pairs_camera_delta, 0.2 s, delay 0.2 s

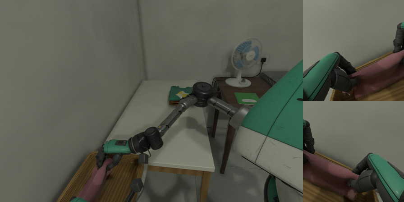R -181 244 548, -51 83 23, -86 -50 -11, 5, tips 14 32 125, 17 53 126, 5 52 127, -12 47 121, -28 49 109. L -206 310 426, -41 53 74, 85 51 11, 5, tips 16 -32 125, 19 -52 126, 5 -52 126, -12 -47 122, -27 -49 109. Base. Camera 553, -9 -87 -48

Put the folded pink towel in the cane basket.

R: position x=+22 y=+19 z=+6 rotation rx=-0.9 ry=+2.7 rz=-4.7 grip=-5 thumb thumb_x=+4 thumb_y=+32 thumb_z=-13 index index_x=+2 index_y=-17 index_z=-7 middle middle_x=+0 middle_y=-9 middle_z=-5 ring ring_x=+0 ring_y=-3 ring_z=-1 little little_x=+0 little_y=+0 little_z=+0 | L: position x=+22 y=+19 z=+6 rotation rx=-1.1 ry=+2.8 rz=-4.9 grip=-5 thumb thumb_x=+3 thumb_y=-31 thumb_z=-13 index index_x=+1 index_y=+16 index_z=-7 middle middle_x=+0 middle_y=+8 middle_z=-4 ring ring_x=+0 ring_y=+1 ring_z=-1 little little_x=+0 little_y=+0 little_z=+0 | base forward=+0 left=+0 turn_left=+0.0
